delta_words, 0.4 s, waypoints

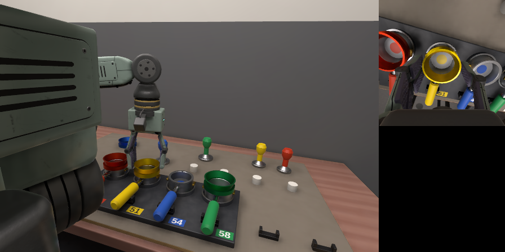R -102 251 511, 0 100 0, 100 0 -3, 69. Base. Camera 336, 2 27 96, 100 -6 0

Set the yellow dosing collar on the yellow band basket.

R right 0 tipaway 0 open 15 B499500500
